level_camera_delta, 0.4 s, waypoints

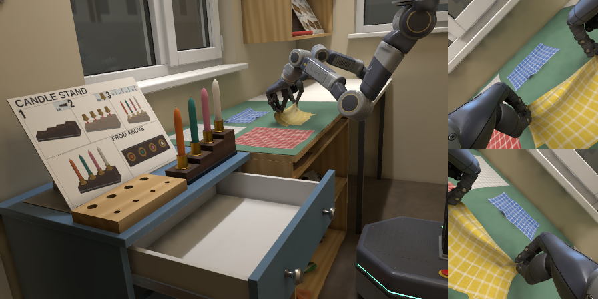R 301 301 1695, 0 100 0, -94 0 34, 0, tips 15 36 123, 24 46 124, 5 45 122, -10 43 56, -22 42 51. L 201 300 1514, 0 100 0, 79 1 -61, 0, tips 17 -33 122, 21 -42 122, 5 -40 122, -10 -43 56, -22 -42 51. Base. Camera 1121, -2 29 96, 100 8 0

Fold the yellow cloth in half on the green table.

R475520514500500500500t504527488i494487493m500491495r500500500l501500500 L474520513500500500500t501479491i497509495m499508496r500500501l501501500 B500500500
